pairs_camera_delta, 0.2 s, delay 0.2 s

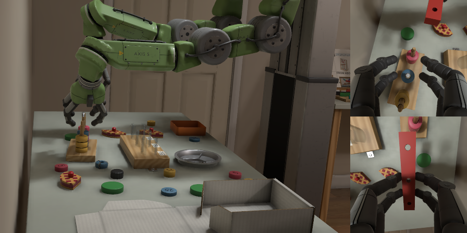R -268 -75 1541, -7 97 22, -99 -4 -14, 18, tips 18 -17 146, 18 17 146, -18 17 145, -18 -17 146. L -268 3 1383, -26 63 73, 94 -1 34, 43, tips 19 30 146, 18 -29 147, -18 -30 147, -18 30 146. Base. Camera 418, 7 -98 -21

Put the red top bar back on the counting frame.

R: position x=+0 y=+0 z=-3 grip=-15 thumb thumb_x=+0 thumb_y=+19 thumb_z=-9 index index_x=+0 index_y=-24 index_z=-11 middle middle_x=+0 middle_y=-23 middle_z=-10 ring ring_x=+0 ring_y=+24 ring_z=-11 | L: position x=+27 y=-30 z=-41 rotation rx=-3.1 ry=-5.8 rz=-8.2 grip=+1 thumb thumb_x=+0 thumb_y=-1 thumb_z=+1 index index_x=+0 index_y=+0 index_z=+0 middle middle_x=+0 middle_y=+0 middle_z=+0 ring ring_x=+0 ring_y=+0 ring_z=+0 | base forward=+0 left=+0 turn_left=+0.0
